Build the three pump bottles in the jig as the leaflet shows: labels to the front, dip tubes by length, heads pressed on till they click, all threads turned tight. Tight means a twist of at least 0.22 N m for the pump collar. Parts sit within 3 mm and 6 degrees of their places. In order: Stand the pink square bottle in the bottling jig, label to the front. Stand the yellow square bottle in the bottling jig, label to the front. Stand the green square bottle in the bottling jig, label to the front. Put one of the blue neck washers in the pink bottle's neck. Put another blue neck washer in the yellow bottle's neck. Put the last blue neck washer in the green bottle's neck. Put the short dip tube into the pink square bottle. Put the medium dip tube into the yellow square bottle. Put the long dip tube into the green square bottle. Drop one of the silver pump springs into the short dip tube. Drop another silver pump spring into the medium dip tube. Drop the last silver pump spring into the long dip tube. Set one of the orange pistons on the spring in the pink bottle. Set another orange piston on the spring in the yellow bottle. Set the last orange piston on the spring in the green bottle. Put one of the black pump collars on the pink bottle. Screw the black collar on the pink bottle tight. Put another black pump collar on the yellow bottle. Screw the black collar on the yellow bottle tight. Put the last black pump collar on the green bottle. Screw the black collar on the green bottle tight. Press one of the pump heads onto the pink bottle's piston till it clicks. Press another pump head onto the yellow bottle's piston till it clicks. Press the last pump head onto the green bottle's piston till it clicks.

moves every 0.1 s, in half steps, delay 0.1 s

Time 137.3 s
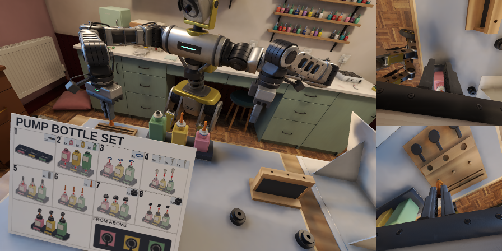C538 R448594373500600499409500541008e413546436 L567581368500600500462500408018e628547400

R604442515501476498500
R604442515501476498500
R603444513500476500500
R599450512500478500500
R589464511500480500500
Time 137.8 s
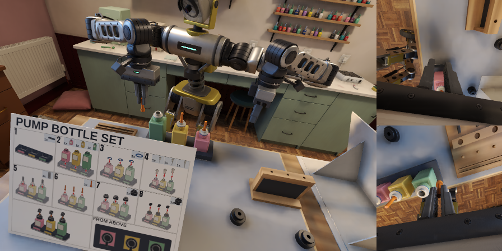C538 R476578377500600500402500519008e426537427 L567581368500600500462500408018e628547400

R556496506500488500500
R521524503501494498500
R504524501501498498500
hold
hold
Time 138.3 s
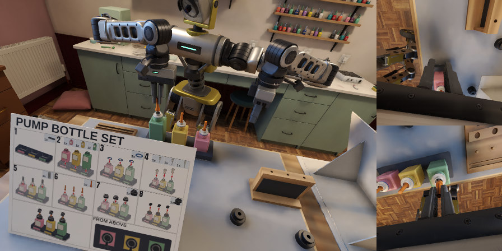C538 R484580378500600500401500513008e430538424 L567581368500600500462500408018e628547400

hold
hold
R500504500
R502510501
R502512501499500502500
R500510500
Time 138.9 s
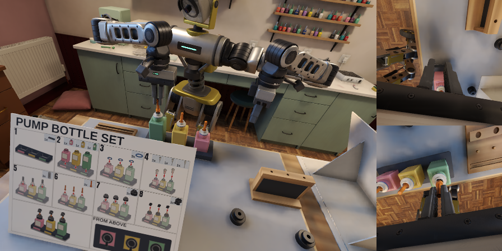C538 R484582379500600500401500513008e430539424 L567581368500600500462500408018e628547400

R500510500
R500512500
R500512500
R500512500
R500510500
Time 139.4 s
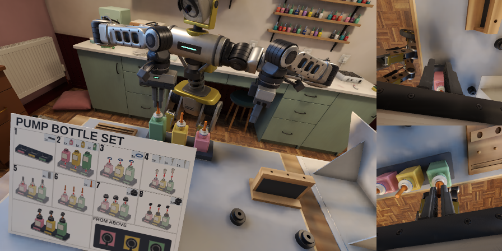C538 R484585379499600500401499513008e429540424 L567581368500600500462500408018e628547400

R500506500
R500502500500500500510
hold
hold
hold
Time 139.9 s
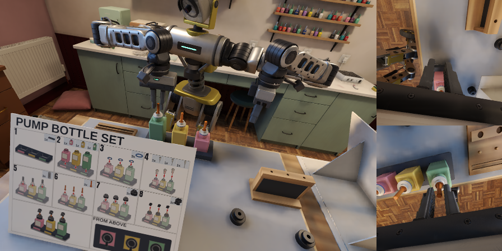C538 R484586379499600500401499513018e429541424 L567581368500600500462500408018e628547400

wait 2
R500476500 L506506478497486500539
R495454503e496472507 L511514454496470502500
R472454526500504500500e472470523 L518522431495454503500
R445464550500508500500 L523528411492440503500
R425482567500510500500 L526530398489430504500
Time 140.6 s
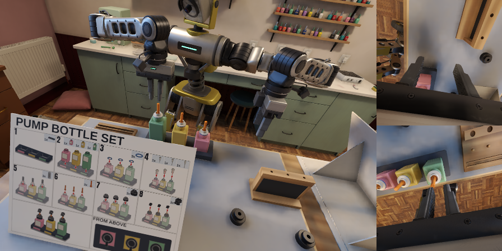C538 R478577384499600499401500516018e423535429 L571586353499600496494496400057e627546398

R414498576501510498500 L531532392489426506500
R410508581501512498500 L539534393489426509500
R412508582502512501500 L542534395489426509500
R412508582502512501500 L547534398488424511500
R412508582503512500500 L555534399489424512500
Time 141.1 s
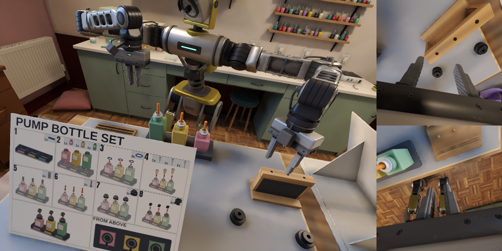C538 R454577405500600499404500527018e401539452 L581595325498599486560490421057e622543393

R409508582503512500500e447512618 L561534404490426515500
R409508582501510498500 L564534407490428515500
R412506582501510498500 L565534408491428516500
R412508582502512501500 L560540411491434516500
R410508581502512501500 L538560432492454512500
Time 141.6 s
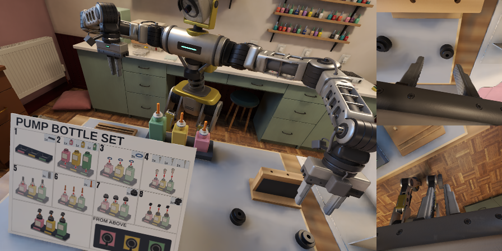C538 R429579428500600499407501537018e391544486 L598605300497597477597498477057e613543383

R411508579502512501500 L517574456495478506500
R417506576502510501500 L504564477496492502500
R425504570502510501500 L499546492
R444506552501508498500 L498522499
R464506532500504500500
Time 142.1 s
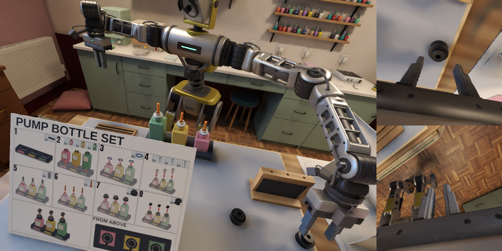C538 R408581447501600500411501546018e395548514 L601619294497596474599500487057e607548378

R482502514502502501500 L498502499
hold
R500500500
hold
R500500500 L499502502
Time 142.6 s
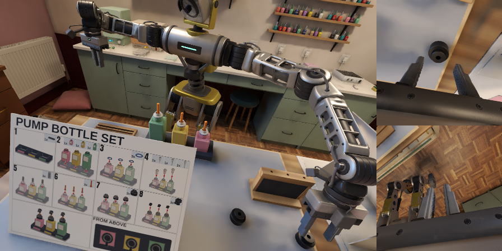C538 R406581449500600500411500546018e396548517 L601620294497596474599500487057e607548378

L496512505
L495526506
L496536505
L497538503502500501500
L500532500
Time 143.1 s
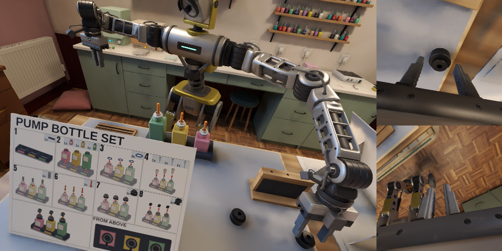C538 R406581449500600500411500546018e396548516 L600627295496597474599500487057e606551377

L500524500
L500514500
L500504500
hold
L500500500500500500481
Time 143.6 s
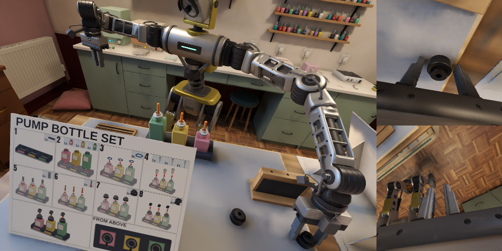C538 R406581449500600500411500546018e396548516 L600630295496597474599500487057e605552376

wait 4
L500500500500500500495
hold
hold
L496476502500502500500
L486454507501506498500
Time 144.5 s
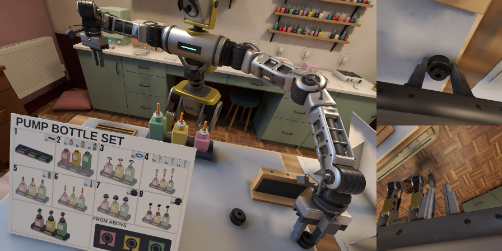C538 R406581448500600500411500546018e396548516 L599628295496597474599500486042e606551377

L459446525503518497500
L428450543504530498500
L408454553504538498500e523470520
L400456556504540498500
L399458560504542498500
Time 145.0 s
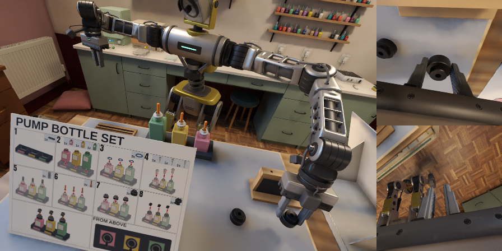C538 R406581449500600500411500546018e396548516 L580615306492597479591499459042e612544382

L402458563504544498500
L406456567506544500500
L411456574504544501500
L416456580503544503500e503482505
L423456587502544501500
